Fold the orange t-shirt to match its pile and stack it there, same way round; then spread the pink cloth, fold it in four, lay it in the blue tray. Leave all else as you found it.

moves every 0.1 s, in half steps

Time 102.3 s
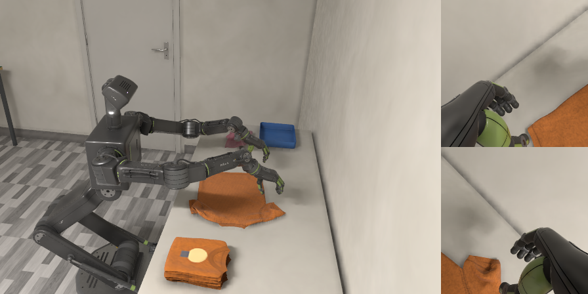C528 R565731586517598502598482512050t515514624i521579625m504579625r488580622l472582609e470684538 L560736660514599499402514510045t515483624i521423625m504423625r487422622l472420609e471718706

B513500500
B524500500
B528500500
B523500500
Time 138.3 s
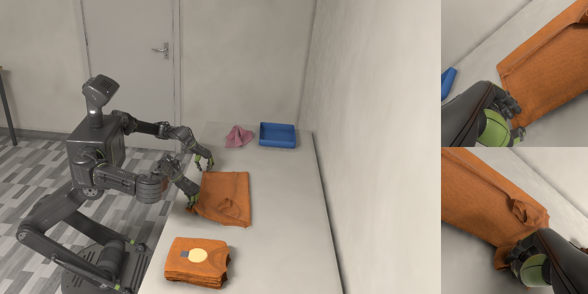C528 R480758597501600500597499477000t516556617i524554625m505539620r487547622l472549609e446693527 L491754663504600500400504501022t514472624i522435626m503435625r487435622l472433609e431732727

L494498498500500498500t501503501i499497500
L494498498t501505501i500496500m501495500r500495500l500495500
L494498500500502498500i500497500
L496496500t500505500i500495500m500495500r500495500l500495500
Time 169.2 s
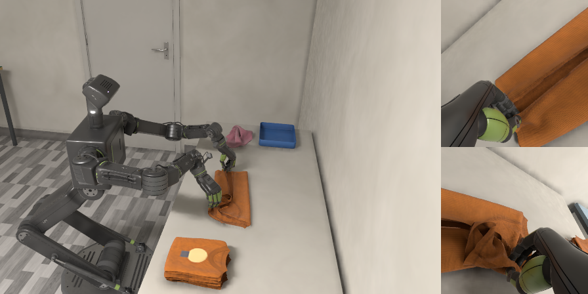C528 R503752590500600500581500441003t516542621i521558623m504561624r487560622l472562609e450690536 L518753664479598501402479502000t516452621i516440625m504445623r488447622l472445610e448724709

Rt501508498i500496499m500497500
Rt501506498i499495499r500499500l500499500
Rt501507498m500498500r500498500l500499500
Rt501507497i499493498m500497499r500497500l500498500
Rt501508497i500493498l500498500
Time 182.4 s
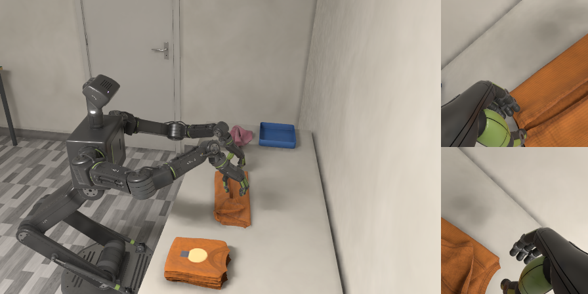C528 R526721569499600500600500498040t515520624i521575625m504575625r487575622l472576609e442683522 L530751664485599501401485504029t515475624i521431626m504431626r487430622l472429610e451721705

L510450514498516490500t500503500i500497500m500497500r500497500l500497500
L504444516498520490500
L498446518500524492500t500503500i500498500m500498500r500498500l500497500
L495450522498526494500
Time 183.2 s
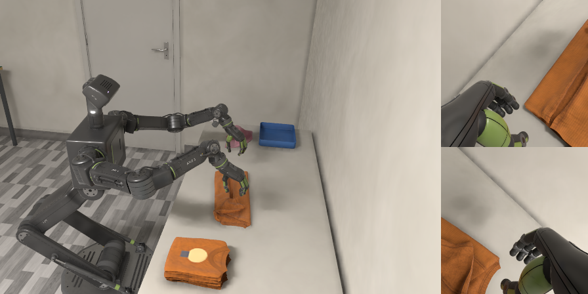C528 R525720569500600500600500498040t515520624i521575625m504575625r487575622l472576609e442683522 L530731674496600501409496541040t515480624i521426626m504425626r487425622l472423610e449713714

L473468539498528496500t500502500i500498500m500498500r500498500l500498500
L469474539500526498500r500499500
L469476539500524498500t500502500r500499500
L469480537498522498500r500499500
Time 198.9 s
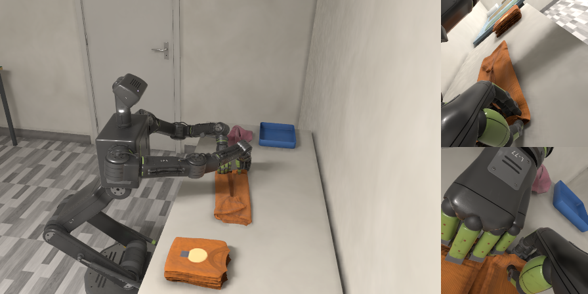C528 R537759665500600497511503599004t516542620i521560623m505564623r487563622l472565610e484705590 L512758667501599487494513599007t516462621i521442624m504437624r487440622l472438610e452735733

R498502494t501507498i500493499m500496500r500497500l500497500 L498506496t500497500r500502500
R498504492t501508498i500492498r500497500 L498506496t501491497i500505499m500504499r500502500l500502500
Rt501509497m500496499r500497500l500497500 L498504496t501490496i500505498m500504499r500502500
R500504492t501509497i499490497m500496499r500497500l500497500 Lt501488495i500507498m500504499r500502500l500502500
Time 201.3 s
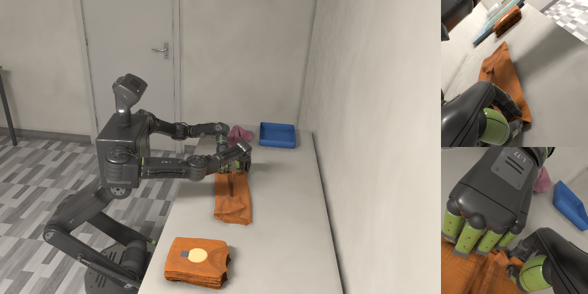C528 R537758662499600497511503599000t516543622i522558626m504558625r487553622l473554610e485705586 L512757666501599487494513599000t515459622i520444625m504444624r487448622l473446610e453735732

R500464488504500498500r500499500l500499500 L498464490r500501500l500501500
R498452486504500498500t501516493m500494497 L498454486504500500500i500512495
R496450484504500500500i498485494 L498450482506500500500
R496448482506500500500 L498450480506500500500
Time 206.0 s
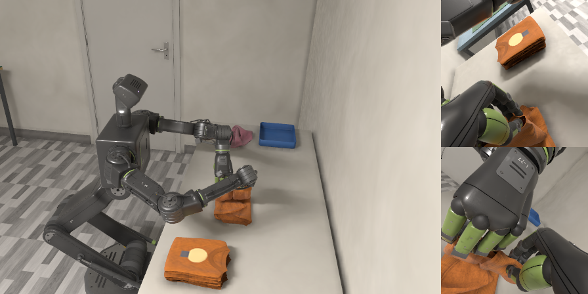C528 R535724582503596529511471595000t516543622i522558626m503557625r487551622l473552610e467704516 L509724584499599514494486599000t515458622i522444625m504445624r487449622l473447610e489699667

R497546462504500500500e484520484 L497544462502500500500e495478474
R497550468504500500500 L497548468504500500500e497482474
R497546476506500500500 L497546476504500500500e496490478
R498548482506500500500 L498548482504500500500e496498480
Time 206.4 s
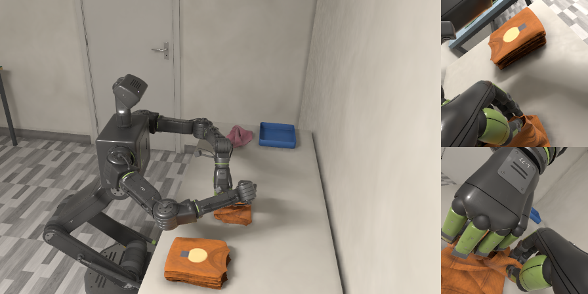C528 R535735574503595532510467594000t516543622i522558626m503557625r487551622l473552610e464708512 L509734576499598517494482598000t515458622i522444625m504445624r487449622l473447610e489695661

R498546486504500500500 L498546488e498496484
R498544490504500498500 L498542490502500500500e498498484
R498540494504500498500 L498540494504498500500e496506484
R498534496 L498536496
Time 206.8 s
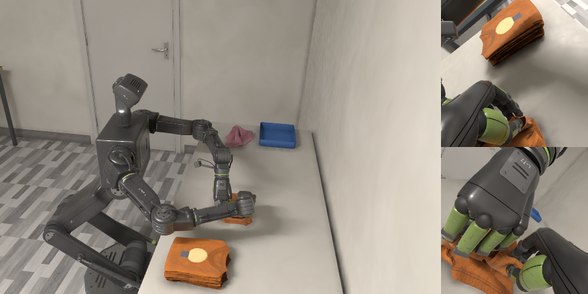C528 R535747570504593537510463592000t516543622i522558626m503557625r487551622l473552610e462714512 L509746573498598521493479598000t515458622i522444625m504445624r487449622l473447610e488695658

R498518500502500500500 L498518498
L498502502
L498498504
hold
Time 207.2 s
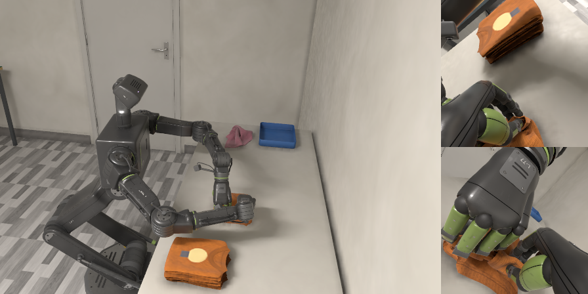C528 R534749570504593538510462592000t516543622i522558626m503557625r487551622l473552610e461715512 L509749572498598521493479598000t515458622i522444625m504445624r487449622l473447610e488697658

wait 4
R498498504 L498496504
hold
hold
hold
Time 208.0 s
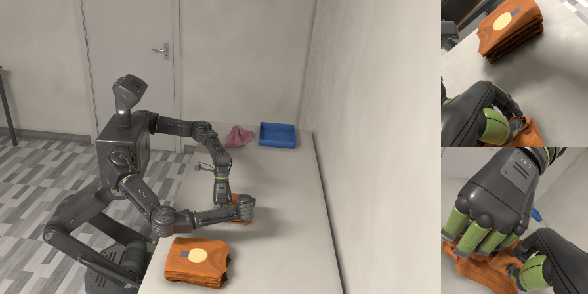C528 R534749570504593538510462592000t516543622i522558626m503557625r487551622l473552610e462715512 L509748573498598521493479598000t515458622i522444625m504445624r487449622l473447610e488697658

R498496500498500500500t501515494i498486495 L498498500t502487495i499509497m500504499
R500496498496500500500t500506498i498492497m501497499r500503500l499504500 L498500498t502489496i499508497m500503499
R500496498494500500500t499496501i499498498m501501500r500507500l499508500 Lt501493498i499506498m500502499r500499500l500498500
R498496500t499491502i499502499m500504500r501508500l500506500 L498498500t500502500i499500499m500497500r500494500l500495500
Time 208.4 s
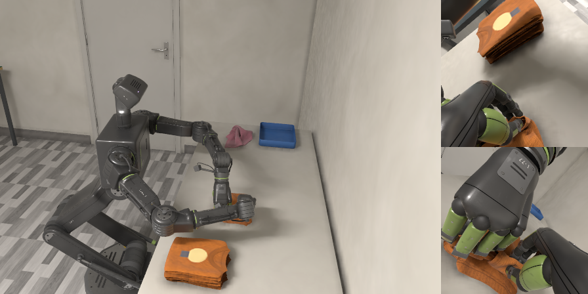C528 R535749570504594535510465593001t516540623i521557625m504557625r487555622l472558610e462714512 L509749572498598521493479598000t515459623i521444625m504445625r487448622l473446610e488697657

R496494500496500500500t499490501i500503499m500505500r500507500l500506500 L498498498t500507502i499496501m500495501r500492499l498490500
R498496498494500500500t499490501i500506500m500505500r500506500l501506500 Lt500510502i500493501m500493501r500490500l500491500
R498496498494500500500t500495500i500503500 L498498498t500509502
R498496500496500500500t500497500i500504500m500503500r500504500l500505500 Lt500507501i500495500m500496500r500495500l501495500
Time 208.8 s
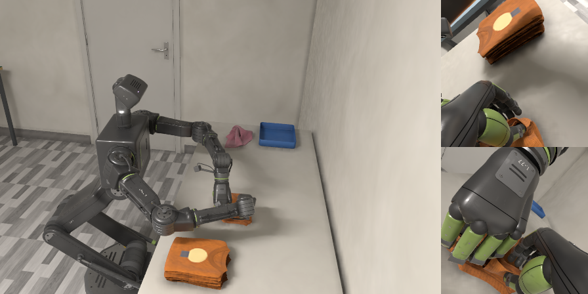C528 R535749569504595532510468594016t515530624i521562625m504562625r487562622l473564610e462713512 L509749571498598521493479598015t515468625i521438626m504438626r487438622l472437610e488697657

R498496500496500500500 L496498498t500503500r500497500
R498496500494498500500t500497500i500504500m500504500r500504500l500504500 Lt500503500i500496500m500497500r500496500l500495500
R498496500494498500500 L498500498m500497500
R498496500496500500500t500496500i500503500m500504500r500504500l500504500 Lt500504500i500496500m500496500r500496500l500496500
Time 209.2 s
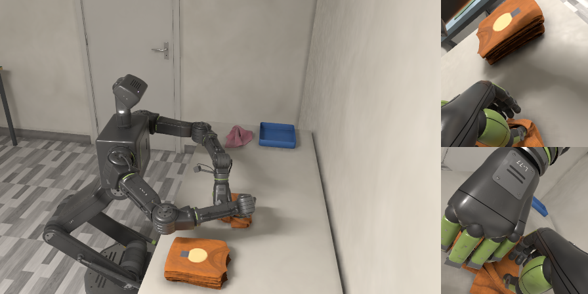C528 R535749568503596528510472595023t515528624i521566625m504566625r487567622l473569610e463712512 L509749570498598521493479598023t515472625i521434626m504434625r487433622l473431610e487697656

R498494498496502500500 L498498498
R498494498496500500500
R498496500496500500500
L498498502
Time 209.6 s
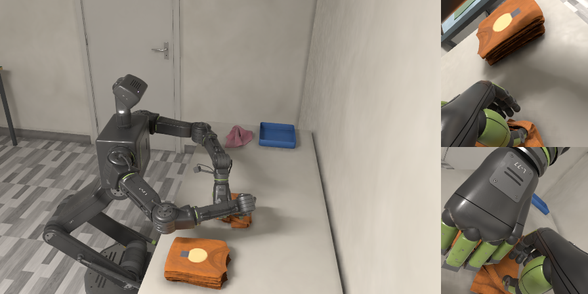C528 R535748568503597526510474596027t515526624i521568625m504568625r487569622l472571610e463712512 L509749570498598521493479598028t515475625i521431626m504432625r487431622l473429610e487697655

R498498502500500500500
hold
R498498500498500500500i500501500 L498498498m500499500
R498502484492500500500 L498500484
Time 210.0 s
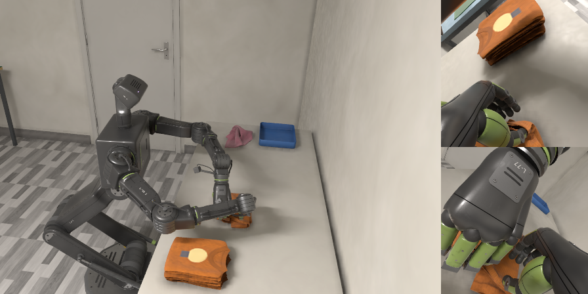C528 R535748567503597525510475596027t515525624i521568625m504568625r487569622l472571610e463711512 L509749570498598521493479598028t515475625i521431626m504432625r487431622l473429610e487697655

R497506468484500502500t500499500m500501500r500501500l500501500 L497502468t500501500i500499500r500499500l500499500
R497504464480500502500 L497500464
R497496468480500502500 L495494470498500498500
R499478474484500502500 L490478480492494498500
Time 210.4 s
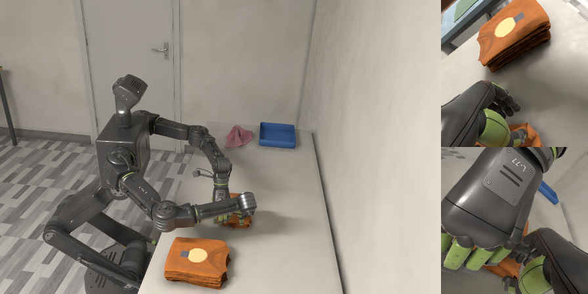C528 R534749559501599511511489599029t515525624i521569625m504569625r487570622l472572610e463709512 L508749562498598520493480598030t515475625i521431626m504431625r487430622l472428610e484698647

R502458480488500500500 L484460488488490498500
R500450488492500500500e504486504 L478450496486488498500e509474526
R500454494494500500500e506472502 L476448501486486498500t500501500i500499500m500499500r500499500l500499500
R500464500496500500500 L474450511490486498500
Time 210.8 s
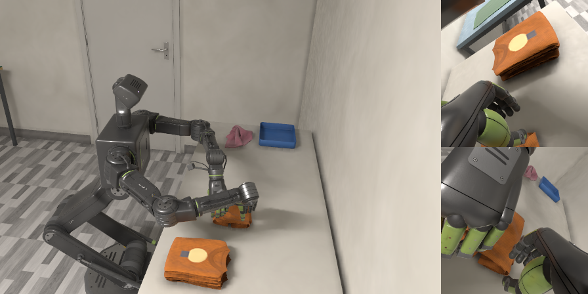C528 R535740556501600505511495599029t515525624i521569625m504569625r487570622l472572610e464703512 L504739560498599510483490598031t515476625i521430626m504430625r487429622l472428610e486693652

R498472502 L472454521494486498500t500502500i500499500m500498500r500499500l500498500
R498476504498500500500 L471454533496486498500
R498478506496500500500 L471456545496486498500t501502500i500499500m500498500r500498500l500498500
R498480508 L471458555496486498500
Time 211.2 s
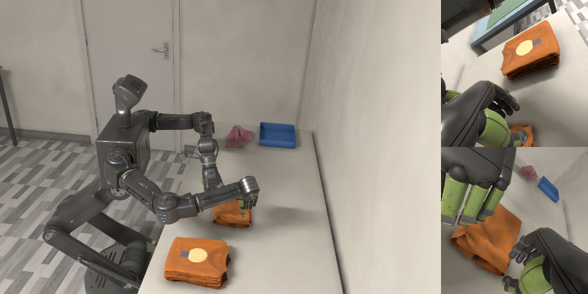C528 R535735556500600503511497599029t515525624i521569625m504569625r487570622l472572610e465700512 L498729568499600506472494596034t515478625i521429626m504428626r487428622l472426610e488687663

R498482510498500500500 L469460563496486500500t500502500i500498500l500498500e503464562
R498482510498500500500 L472462569496486500500m500499500e502468568
R498484510 L474464573496484500500t500502500i500498500m500498500r500499500e498472570
R498486510498500500500 L480468574496484500500e496480570
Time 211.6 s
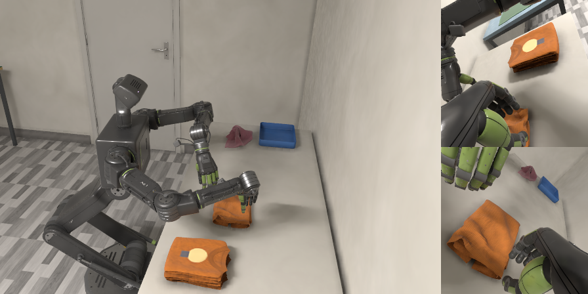C528 R535732558500600502511498599029t515525624i521569625m504569625r487570622l472572610e466699513 L493722583500600503461498592038t515479625i521427626m504427626r487427622l472424610e489680678

R496490510496500500500 L484474574496484500500i500499500r500498500l500499500
R498490510 L490478570496484498500t500501500
R498492508498500500500 L494482568498484498500
R498492508 L497486566500482500500
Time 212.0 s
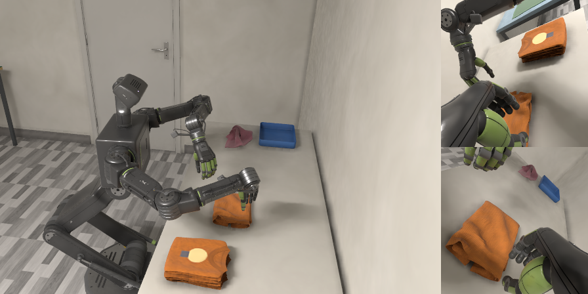C528 R535730559500600500511500599029t515525624i521569625m504569625r487570622l472572610e466697514 L491717598501600500449501586039t515480625i521426626m504426626r487425622l472424610e486677694

R498492510 L499488564500480502500
R496492510 L501488564500480500500
R496492510 L501488566502480500500e477488555
R496494508 L501490566502480500500e475488553
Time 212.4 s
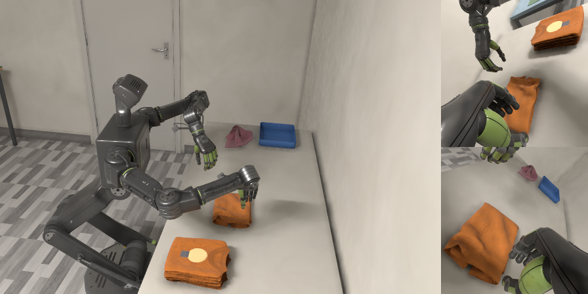C528 R535729561500600500511500599029t515525624i521569625m504569625r487570622l472572610e467697514 L492716610501600500438500578040t515480625i521426626m504426626r487425622l472424610e482676706

R496494508 L501492566500482500500e473494553
R496494510 L501492566500482500500
R494494510 L503492566500482502500
R494494510 L505492564500482500500
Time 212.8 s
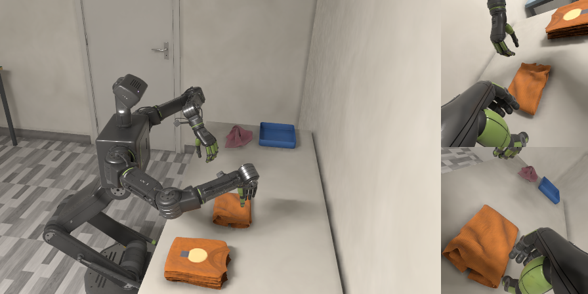C528 R534729563500600500511500599029t515525624i521569625m504569625r487570622l472572610e467697514 L493714626500600500426500568040t515480625i521426626m504426626r487425622l472424610e476675718

R496494508 L505494562502482500500
R496496508 L505494560502482500500
R496496510 L505494560500484500500
R494496510 L505496558500484500500
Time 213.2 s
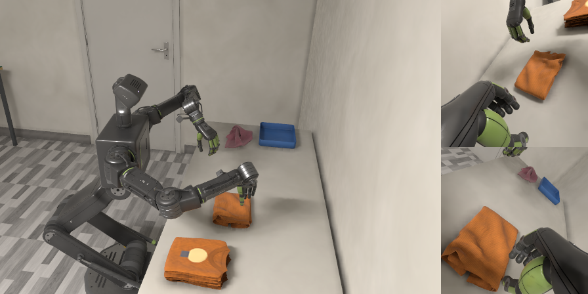C528 R534728565500600500511500599029t515525624i521569625m504569625r487570622l472572610e467697514 L494713639500600500418500557040t515480625i521426626m504426626r487425622l472424610e469677728

R494496508 L507496556500484500500
R496498506 L509496554500486500500
R496498506 L509496550500488500500
R494498508 L509498546502488500500e471502527
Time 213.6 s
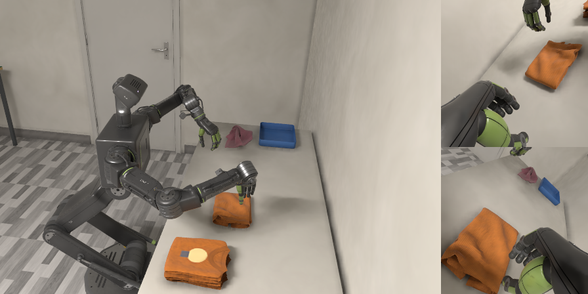C528 R533728566500600500511500599029t515525624i521569625m504569625r487570622l472572610e467697514 L496713651500600500412500548040t515480625i521426626m504426626r487425622l472424610e462679736

L507498542502490500500
R496498502 L505498524500494500500
L500498508
hold
hold
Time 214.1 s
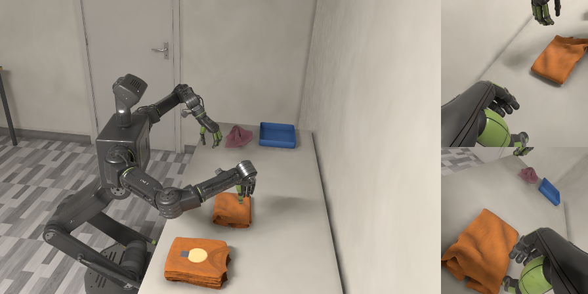C528 R533728567500600500511500599029t515525624i521569625m504569625r487570622l472572610e467697514 L497713655500600500411500545040t515480625i521426626m504426626r487425622l472424610e458680740

hold
hold
hold
L498500498
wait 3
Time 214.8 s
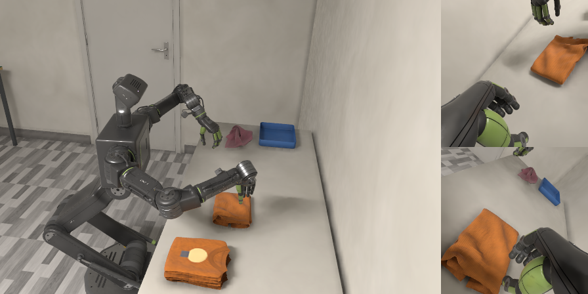C528 R533728567500600500511500599029t515525624i521569625m504569625r487570622l472572610e467697514 L497713655500600500411500545040t515480625i521426626m504426626r487425622l472424610e458680739

B497497500
B489490500
B477479500
B467470499
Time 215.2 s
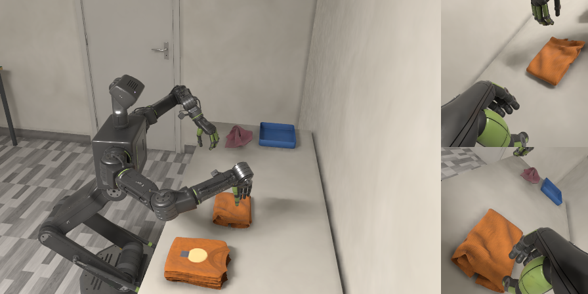C528 R527728562500600500511500599029t515525624i521569625m504569625r487570622l472572610e462697510 L491714650499600500411500545040t515480625i521426626m504426626r487425622l472424610e453679735

B461465499
B459463499
B462465500
B470472500
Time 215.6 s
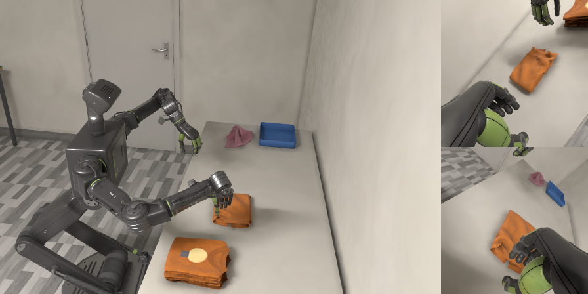C528 R509728546501600500511499599029t515525624i521569625m504569625r487570622l472572610e444697494 L474712635500600500411500545040t515480625i521426626m504426626r487425622l472424610e435680720

B480482500
B491492499
hold
hold
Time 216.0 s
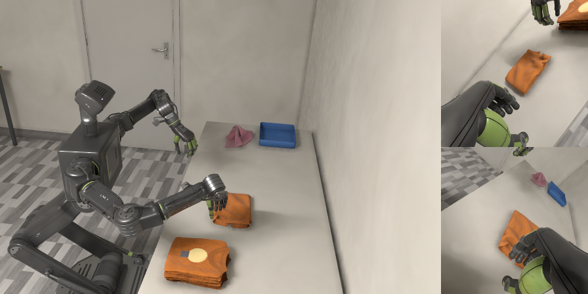C528 R504728542500600500511500599029t515525624i521569625m504569625r487570622l472572610e438697490 L469713630500600500411500545040t515480625i521426626m504426626r487425622l472424610e430680715

hold
hold
R494496496
hold
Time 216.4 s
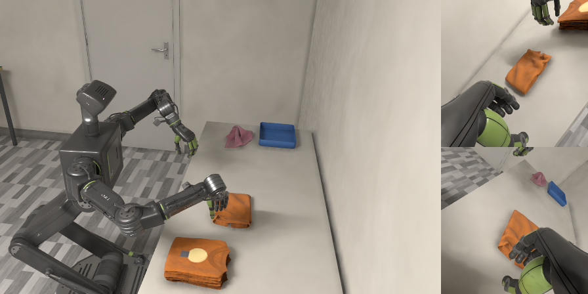C528 R504728542500600500511500599029t515525624i521569625m504569625r487570622l472572610e438697490 L469713630500600500411500545040t515480625i521426626m504426626r487425622l472424610e430680715

hold
hold
R506498516t500497500i500503500m500502500r500502500l500502500 L500498506t500501500i500499500m500499500l500499500
R513498530t500495500i500505500m500505500r500505500l500505500 L500498512500498500500i500498500r500499500l500498500
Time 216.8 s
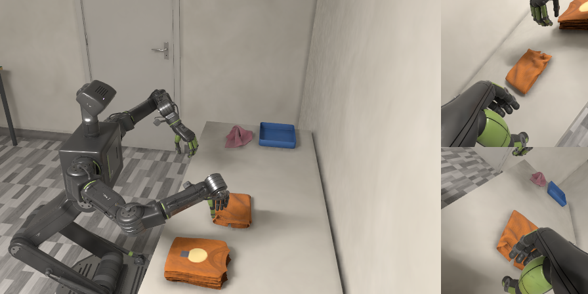C528 R505728543500600500511500599030t515524624i521569625m504570625r487570622l472572610e439697491 L470713631500600500411500545040t515481625i521426626m504426626r487425622l472423610e430680715

R515498538 L502498518500496500500m500499500
R517500540t500494500i500506500m500506500r500506500l500506500 L503500520500496500500t500502500m500498500r500498500
R519502544 L503500522500496500500
R519502546500498500500t500494500i500505500m500505500r500505500l500505500 L505498524500496500500t500502500i500498500l500498500
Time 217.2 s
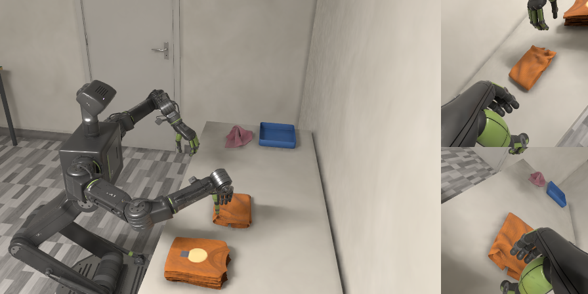C528 R509729552500600500511500599044t514518624i521576625m504577625r487577622l472579610e444697497 L470713635500600500409500543043t515482625i521424626m504424626r487423622l472422610e427681717

R519504550t501495500i500504500m500504500r500504500l500504500 L507498526500496500500
R519506552t501495500i500505500m500505500r500505500l500505499 L507498528500496500500t500502500m500498500r500498500
R519508552t500495500i500506500m500505500r500505500l500505500 L507498530500496498500
R519508552t500495500m500505500r500505500l500504500e521496541 L507498530500496498500t500502500i500498500r500498500l500498499
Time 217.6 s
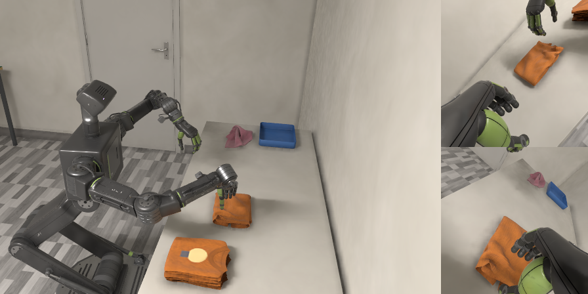C528 R514730563500600500510500599056t515512624i521582625m504582625r487583622l472585609e450697506 L472713641500600500408500540047t515484625i521423626m504422626r487422622l472420610e423683720

R517510554500498498500t500494500i500506500m500506500r500506500l501503500e519494542 L507498532500496500500
R515510554l501503499 L509498534500496500500t500502500i500497500m500498500r500498500l500497500
R515512556t500494500i500506500m500506500r500506500l500506498 L511498534500494500500
R516514558500500500500 L511496536500492500500t501503500i500497500m500497500r501497500l500498500
